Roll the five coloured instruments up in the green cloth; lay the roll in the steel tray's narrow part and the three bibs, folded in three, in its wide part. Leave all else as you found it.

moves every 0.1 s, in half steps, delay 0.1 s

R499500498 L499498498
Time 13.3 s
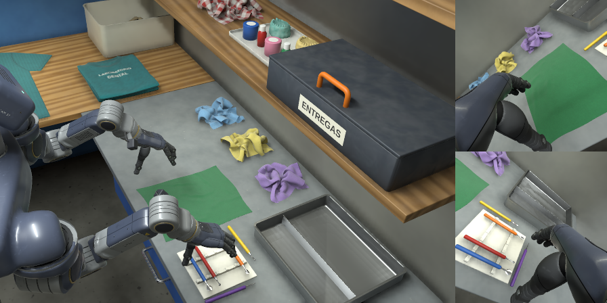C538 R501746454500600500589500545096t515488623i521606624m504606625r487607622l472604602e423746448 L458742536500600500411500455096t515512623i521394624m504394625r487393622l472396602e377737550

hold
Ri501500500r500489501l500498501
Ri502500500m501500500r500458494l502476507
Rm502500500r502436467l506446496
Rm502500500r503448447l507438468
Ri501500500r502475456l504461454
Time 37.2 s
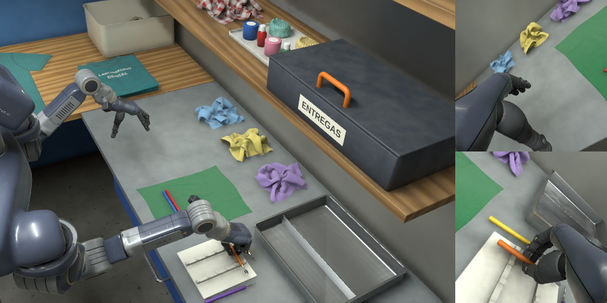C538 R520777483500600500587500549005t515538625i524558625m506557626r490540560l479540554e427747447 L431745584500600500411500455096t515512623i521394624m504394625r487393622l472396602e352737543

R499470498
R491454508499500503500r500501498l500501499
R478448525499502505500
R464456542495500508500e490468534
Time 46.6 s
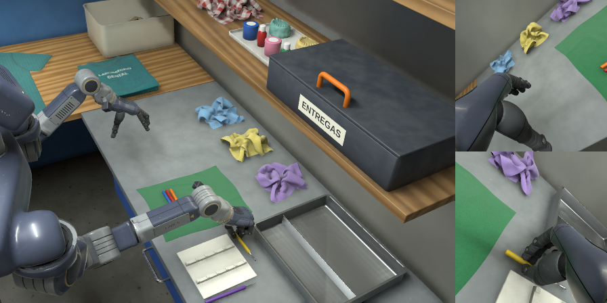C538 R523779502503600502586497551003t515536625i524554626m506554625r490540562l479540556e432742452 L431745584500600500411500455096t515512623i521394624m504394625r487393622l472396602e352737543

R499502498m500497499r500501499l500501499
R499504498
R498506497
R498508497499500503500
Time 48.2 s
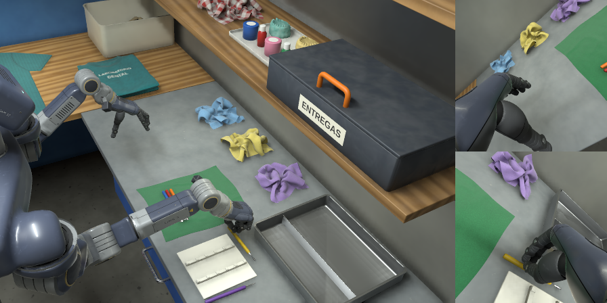C538 R522774503501600500586499551000t515542623i523551624m507551624r490542560l479541554e432740453 L431744584500600500411500455096t515512623i521394624m504394625r487393622l472396602e352737543

Rt501509497i499495499m499496499r500501498l500500498
R497490495i499495498r500501498l500501498
R495476491t501500500i500499499m501500500r500501497l500501498
R495468491501500502500i500499499r500500499l501500500
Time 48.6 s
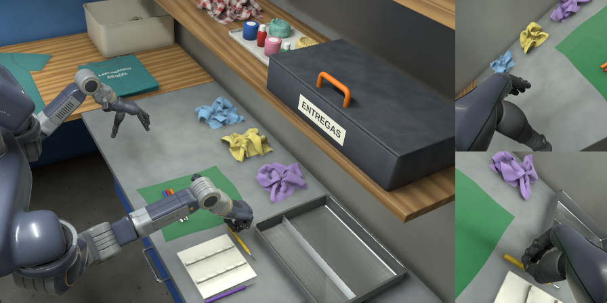C538 R521772502501600500586499551000t515542623i523550625m506550624r490543557l478541552e432740454 L431745584500600500411500455096t515512623i521394624m504394625r487393622l472396602e352737543

R497468490499500503500i500499500r500499501l501499502
R498478492r500499503
R499490494l500499502
Rr500500502
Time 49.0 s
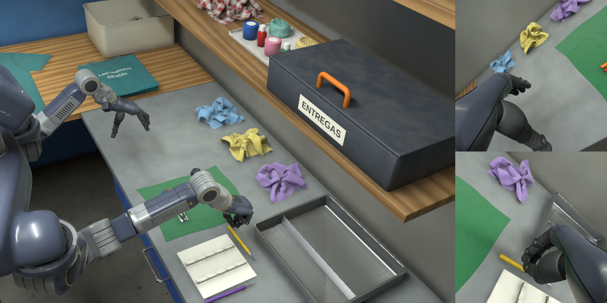C538 R521767501500600500586500551000t515541623i524550625m507551624r490542559l479541553e432738455 L431745584500600500411500455096t515512623i521394624m504394625r487393622l472396602e352737543

Rl500500501
hold
Rt500499501i500504501m499499499
Rt500487503i501518504m498492490r500499501
Rt499468504i498537504m498487474r500500502l501500501
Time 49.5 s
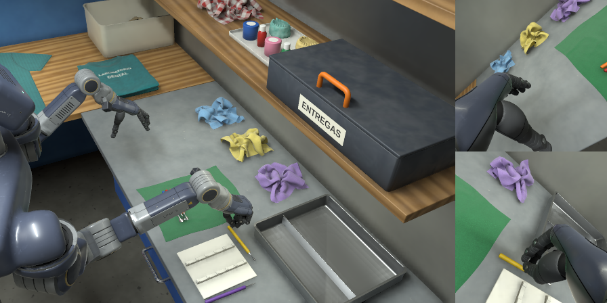C538 R521767501500600500586500551000t515538624i524555627m505549622r490542560l478540554e432738455 L431745584500600500411500455096t515512623i521394624m504394625r487393622l472396602e352737543

Rt500459501i495543500m500492458r500500502l500500502
Rt500462497i492536495m501499464r500501503
Rt501474495i494521495r500500502l500500502
Ri495511496r500500502
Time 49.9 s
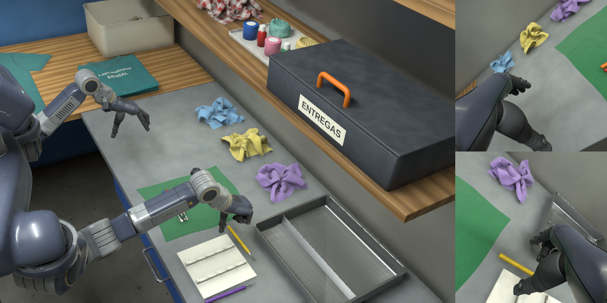C538 R521767501500600500586500551057t515497625i518597627m506541580r490542563l478540556e432738455 L431745584500600500411500455096t515512623i521394624m504394625r487393622l472396602e352737543

Ri498506498m500502497l500500502
Rm500502497r500499501
Ri500503499r500499501
Rl501499501
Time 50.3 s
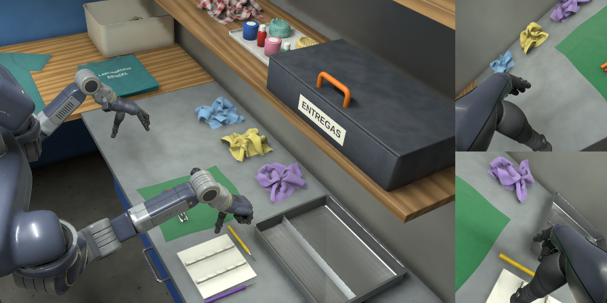C538 R521767501500600500586500551072t515488623i515605624m506544574r490541565l479540559e432738455 L431745584500600500411500455096t515512623i521394624m504394625r487393622l472396602e352737543

Rr500499501
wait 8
Rt500502501i500499500
Rt500515502i500491502
R501498495t500517499i500488501
R503498494t500514499i500490500
